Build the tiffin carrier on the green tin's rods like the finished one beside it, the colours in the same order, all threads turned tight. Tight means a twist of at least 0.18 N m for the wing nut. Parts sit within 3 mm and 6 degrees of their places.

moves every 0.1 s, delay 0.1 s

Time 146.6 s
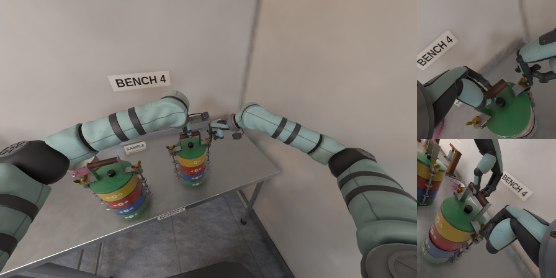C540 R504600364471596501421475557000t518537568i515539604m505537563e595576311 L482590361519598508529502404011t513473604i518449605m500449605e416559296

hold
R490499500
R482499501
R482499506
R487499511
R495499514i499502501
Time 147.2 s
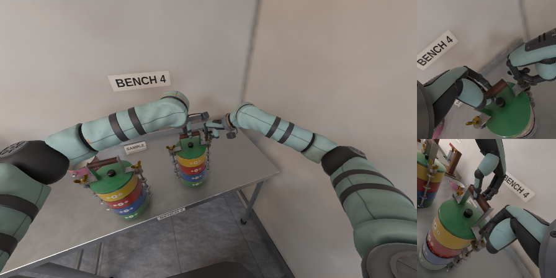C540 R499600365471596501421476557000t518537568i515538604m505537563e590576313 L482590361519598508529502404011t513473604i518449605m500449605e416559296

R502499515
R510499513
R516499509i499503501
R518499502i499503501
R517499494
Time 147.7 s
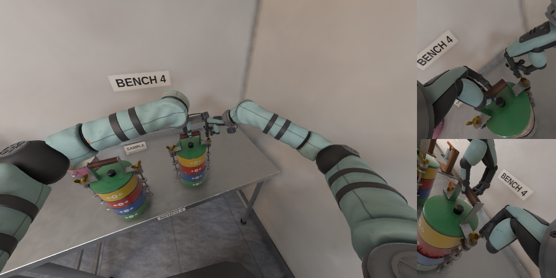C540 R501600372471596501421475557000t518537568i514541605m505537563e589576314 L482590361519598508529502404011t513473604i518449605m500449605e417559296

R512500488
R505500485
R496499484
R488499486i500496499
R483499491i501496499
